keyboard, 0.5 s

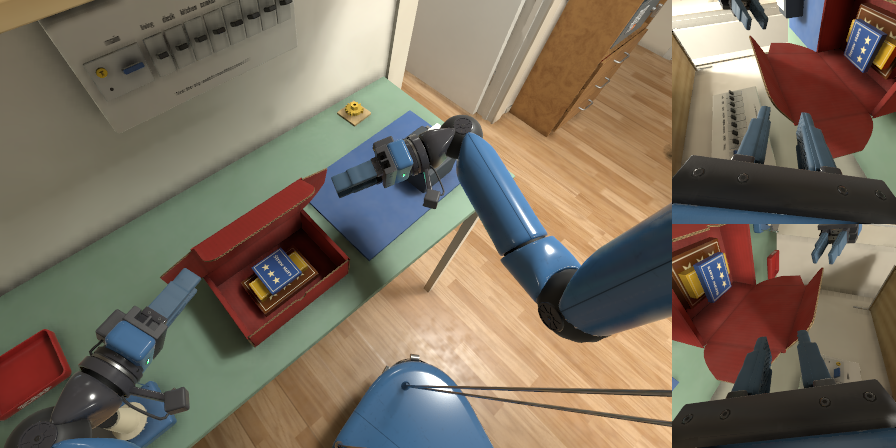R 15 537 390, -92 23 -31, -11 -92 -37, 32. L -213 517 195, 38 25 89, -40 91 -8, 32. Base. Camera 770, 1 86 50, 100 -1 0

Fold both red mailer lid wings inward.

R> d3 f8 w30 i35 q18 j5 L> a34 f5 w1 i9 e21 j34
